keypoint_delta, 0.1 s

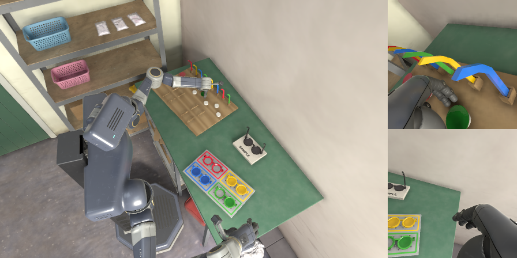R 162 966 197, -9 92 38, 95 -3 32, 96, tips 15 -12 123, 21 106 124, 4 106 125, -13 107 122, -28 104 102. L 71 1241 1123, 0 100 0, 12 0 -99, 54, tips 15 -12 124, 24 -81 126, 7 -81 125, -10 -40 66, -21 -39 60. Base. Camera 1274, 0 83 55, 100 0 0

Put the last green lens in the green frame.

R500500500 L500505500500499496499499505t500499500i500500500m500500500l500500500 B500500500
